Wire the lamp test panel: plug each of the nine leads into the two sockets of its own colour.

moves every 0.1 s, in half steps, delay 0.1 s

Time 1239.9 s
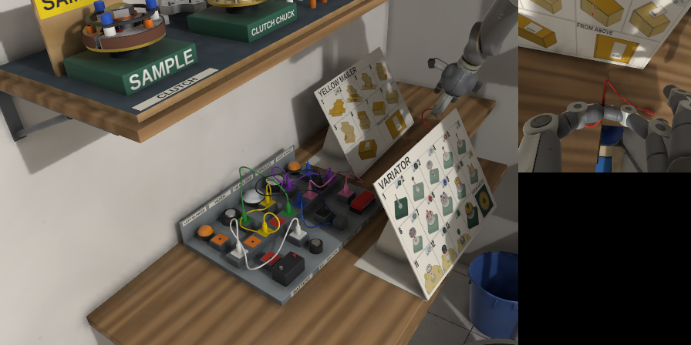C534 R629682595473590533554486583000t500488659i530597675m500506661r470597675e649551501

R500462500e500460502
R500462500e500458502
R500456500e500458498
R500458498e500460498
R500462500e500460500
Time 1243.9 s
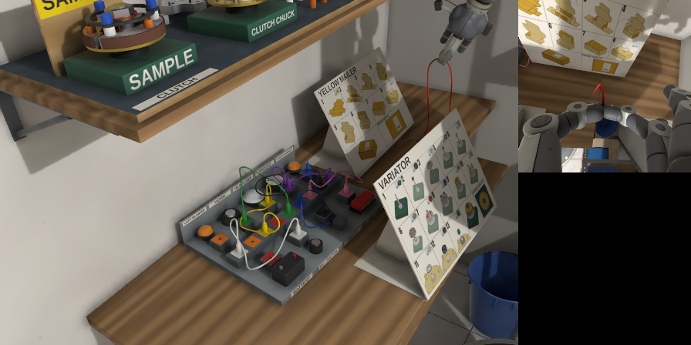C534 R629643595473590533554486583000t500488659i530597675m500506661r470597675e650511503

hold
hold
hold
hold
hold
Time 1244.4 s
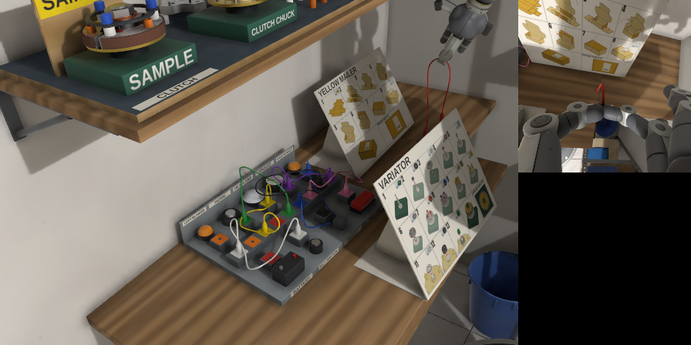C534 R629643595473590533554486583000t500488659i530597675m500506661r470597675e650511502

hold
hold
hold
hold
hold
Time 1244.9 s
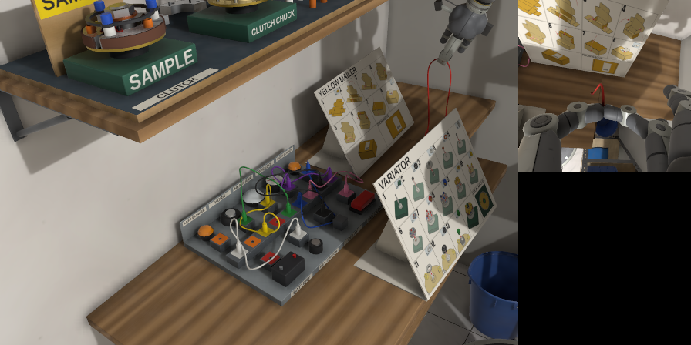C534 R629643595473590533554486583000t500488659i530597675m500506661r470597675e650511502

hold
hold
hold
hold
hold
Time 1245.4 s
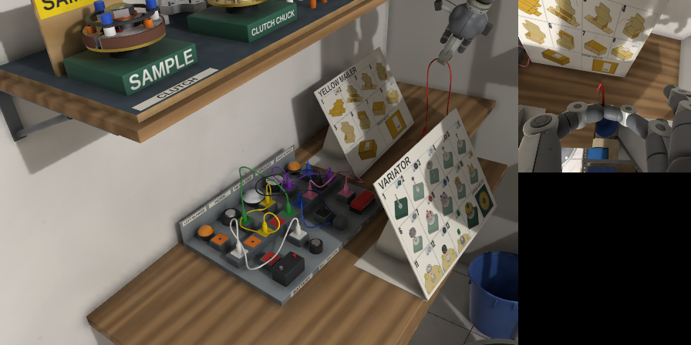C534 R629643595473590533554486583000t500488659i530597675m500506661r470597675e650511502

hold
hold
hold
hold
hold
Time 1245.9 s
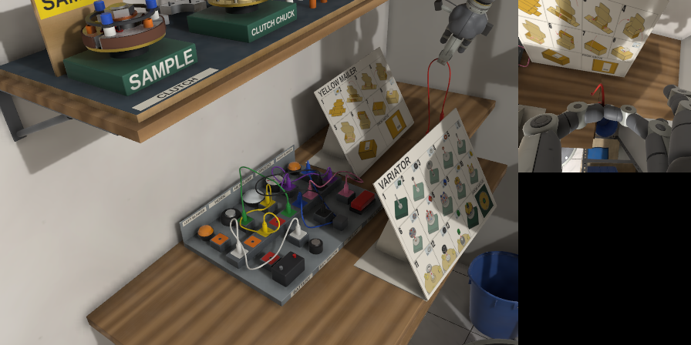C534 R629643595473590533554486583000t500488659i530597675m500506661r470597675e650511502

hold
hold
hold
hold
hold
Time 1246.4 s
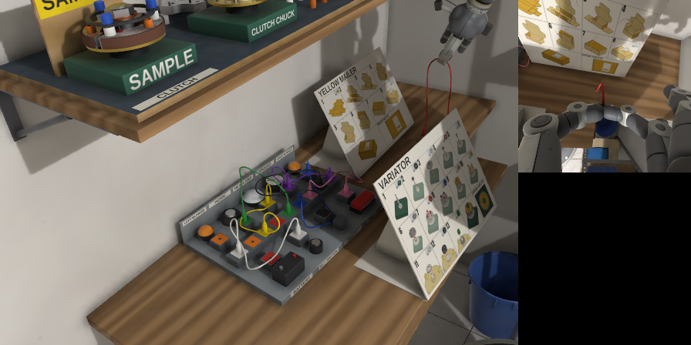C534 R629643595473590533554486583000t500488659i530597675m500506661r470597675e650511502

hold
hold
hold
hold
hold
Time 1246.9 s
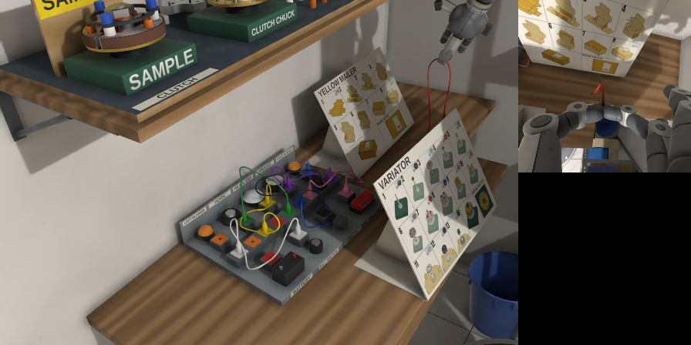C534 R629643595473590533554486583000t500488659i530597675m500506661r470597675e650511502

hold
hold
hold
hold
hold
